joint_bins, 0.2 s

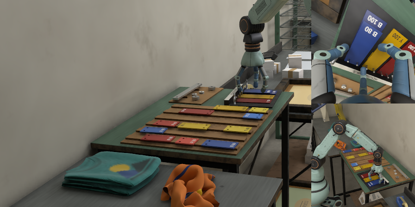R joints 34 19 98 8 54 -133, 402 -269 34, -1 0 -100, -8 100 0, 81, tips 0 -47 147, 42 24 147, -43 26 147. Torso joints 130. Base. Camera -177 1688 559, 45 -85 -27, -89 -45 -7

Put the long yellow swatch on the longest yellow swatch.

127 121 124 127 138 130 140 128 128 128 127 128 128 129 127 128 128 128 128 128
